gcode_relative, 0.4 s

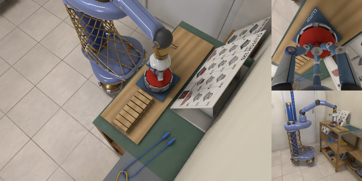R 600 -227 921, -1 -1 -100, 97 23 -1, 24, tips 0 -20 145, 18 9 145, -17 10 145. Base. Camera 870 -659 1838, -29 29 -91, 78 63 -5

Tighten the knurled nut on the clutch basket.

G91 G1 X-0.1 Y0.2 Z0.9 A-0.1 B-0.7 C-46.6 S9.4
